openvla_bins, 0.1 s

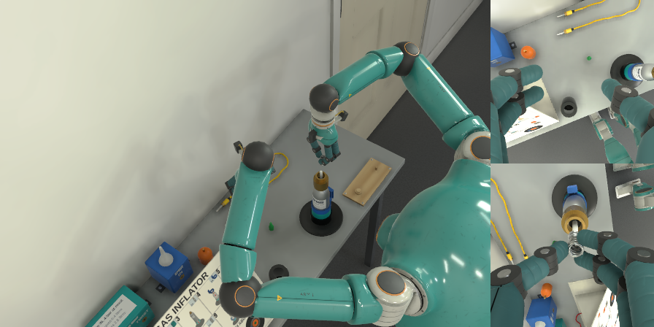R 214 -21 1644, 8 60 80, 64 58 -51, 5, tips 0 -12 146, 12 13 146, -12 9 146. L 11 52 1522, -7 28 96, 89 -42 19, 56, tips 0 37 146, 12 -36 146, -12 -36 147. Base. Camera 1637, -11 -60 -80

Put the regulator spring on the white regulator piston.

124 132 128 126 131 127 0 128 128 128 128 128 128 128 128 128 128 128 128 128 128 128 114 128 128 128 128 128 128 128 128 128 128 128 128
